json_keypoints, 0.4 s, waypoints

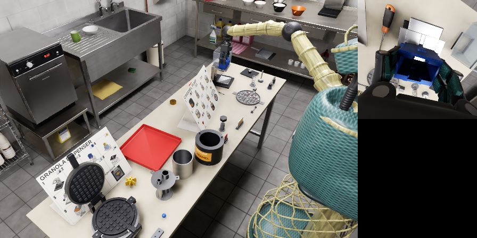R 914 -587 1021, 0 1 -100, 17 -99 -1, 76. Base. Camera 103 1178 2077, 44 -62 -66, -82 -57 -1
{"arm": {"points": [913.7, -587.4, 1141.0, 906.2, -539.5, 1021.3, 922.1, -633.7, 1020.7]}, "base": [0.0, 0.0, 0.000]}

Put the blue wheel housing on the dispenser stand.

{"arm": {"points": [913.3, -587.4, 1141.1, 905.0, -532.3, 1021.0, 923.6, -642.4, 1021.2]}}
